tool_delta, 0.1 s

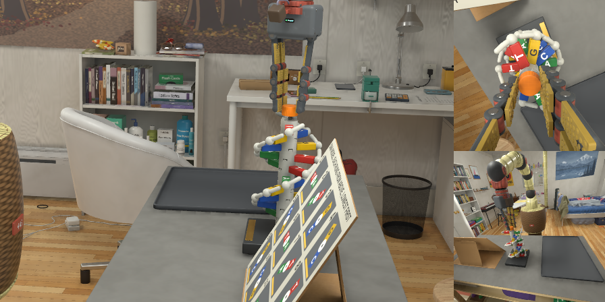R 126 241 1396, -1 100 0, -89 -1 45, 27. Camera 527, 1 24 97, 100 -3 0

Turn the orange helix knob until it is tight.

R500499500501499557473
